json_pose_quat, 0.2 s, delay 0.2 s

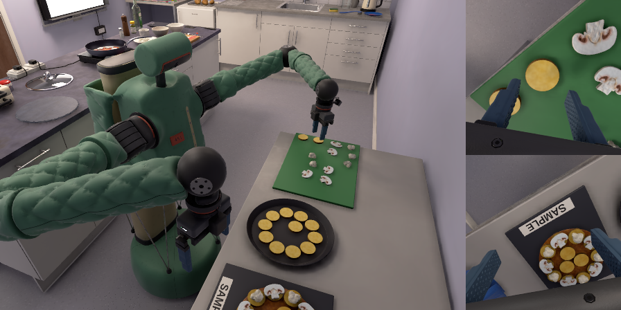R 643 -491 224, 0 0 -100, 8 100 0, 110. L 609 373 55, 0 0 -100, 77 -64 0, 55. Camera 920 -825 775, -44 69 -58, 84 54 1
{"right": {"position": [0.643, -0.491, 0.224], "rotation": [0.002, -0.042, -0.999, 0.000], "gripper": 0.110}, "left": {"position": [0.609, 0.373, 0.055], "rotation": [0.001, -0.906, -0.423, -0.002], "gripper": 0.055}}

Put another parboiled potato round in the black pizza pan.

{"left": {"position": [0.611, 0.375, 0.047], "rotation": [0.000, -0.906, -0.422, -0.002]}}
